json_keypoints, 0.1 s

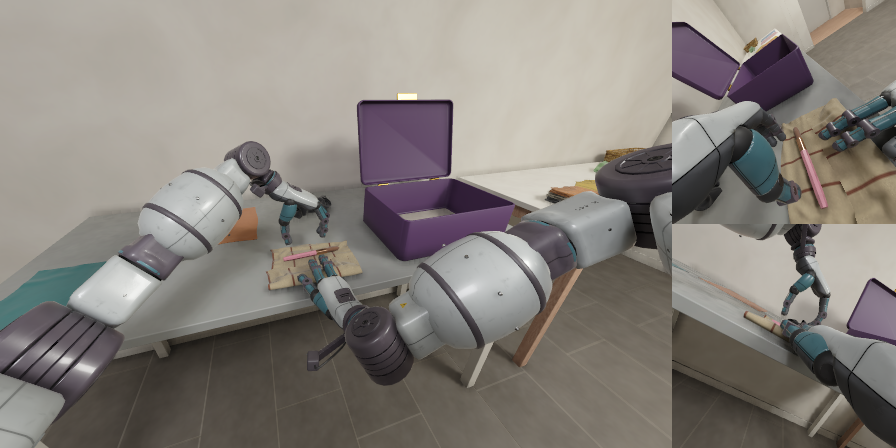R 701 -119 745, 49 8 -87, 87 -2 49, 35, tips 73 128 92, 37 177 120, 6 189 126. L 886 -108 859, 2 -3 -100, -15 99 -3, 79, tips 21 -8 153, 30 -108 154, 6 -108 155. Base. Head -16 28. Camera 278 -25 1214, 85 -24 -47, -28 -96 0
{"right": {"points": [642.4, -128.4, 849.3, 677.0, -118.1, 731.6, 724.7, -119.2, 758.2], "thumb": [72.6, 128.0, 91.7], "index": [37.4, 176.8, 119.8], "middle": [6.5, 189.4, 125.7]}, "left": {"points": [884.2, -104.0, 978.7, 878.8, -58.5, 857.2, 893.8, -156.9, 860.4], "thumb": [21.2, -8.2, 153.2], "index": [29.5, -108.3, 154.4], "middle": [5.6, -108.0, 154.6]}, "base": [0.0, 0.0, 0.000], "head": [-0.281, 0.485]}

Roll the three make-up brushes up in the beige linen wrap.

{"right": {"points": [643.4, -128.7, 844.9, 678.3, -118.4, 727.4, 725.4, -119.5, 753.7], "thumb": [72.1, 128.2, 91.7], "index": [37.3, 176.7, 119.8], "middle": [6.5, 189.2, 125.9]}, "left": {"points": [881.7, -107.2, 962.8, 876.3, -61.8, 841.2, 891.2, -160.4, 844.7], "thumb": [21.2, -7.9, 153.2], "index": [29.4, -108.5, 154.4], "middle": [5.7, -108.5, 154.6]}}
